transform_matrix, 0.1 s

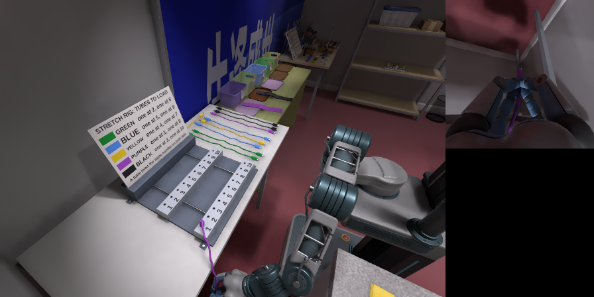R 480 533 669, 59 19 -79, 32 84 44, 1, tips 0 -7 159, 10 0 158, 0 13 159, -13 0 160. Base. Camera 384 711 1515, 31 -69 -66, -91 -42 1
matrix: -0.742 0.319 0.589 0.480 0.510 0.840 0.187 0.533 -0.435 0.439 -0.786 0.669; gripper: 0.001; thumb: 0.000 -0.007 0.159; index: 0.010 0.000 0.158; middle: 0.000 0.013 0.159; ring: -0.013 0.000 0.160
base: 0.000 0.000 0.000

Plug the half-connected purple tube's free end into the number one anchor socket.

matrix: -0.742 0.319 0.589 0.474 0.510 0.840 0.187 0.530 -0.435 0.439 -0.786 0.676; gripper: 0.000; thumb: 0.000 0.016 0.143; index: -0.021 0.000 0.136; middle: 0.000 -0.021 0.136; ring: 0.023 0.000 0.135
